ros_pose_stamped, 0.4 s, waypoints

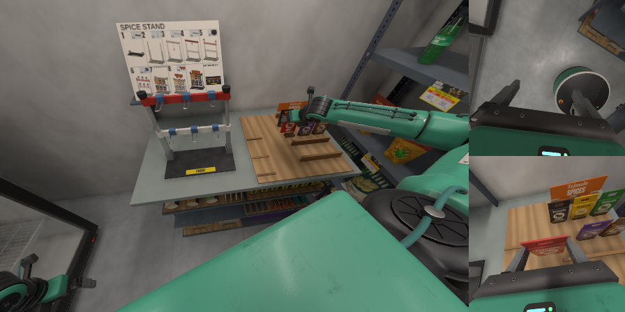R 572 -557 1035, 68 -21 -70, -30 -95 0, 75. L 343 438 823, 0 0 -100, 0 -100 0, 110. Base. Head -26 49. Camera 123 -34 1487, 59 -28 -75, -43 -90 0
right_pose: {position: {x: 0.5720, y: -0.5568, z: 1.0354}, orientation: {x: 0.912, y: -0.139, z: 0.381, w: 0.058}}
right_gripper: {position: 0.0746}
left_pose: {position: {x: 0.3429, y: 0.4379, z: 0.8233}, orientation: {x: -1.000, y: -0.001, z: 0.001, w: 0.001}}
left_gripper: {position: 0.1100}
base: {forward: 0.0000, left: 0.0000, turn_left: 0.000}
head: {pan: -0.447, tilt: 0.850}

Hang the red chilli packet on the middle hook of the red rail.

right_pose: {position: {x: 0.5406, y: -0.4156, z: 1.0737}, orientation: {x: 0.914, y: -0.138, z: 0.377, w: 0.056}}
right_gripper: {position: 0.0718}
left_pose: {position: {x: 0.3432, y: 0.4379, z: 0.8232}, orientation: {x: -1.000, y: -0.001, z: 0.001, w: 0.001}}
base: {forward: 0.0000, left: -0.0001, turn_left: 0.000}
head: {pan: -0.445, tilt: 0.852}
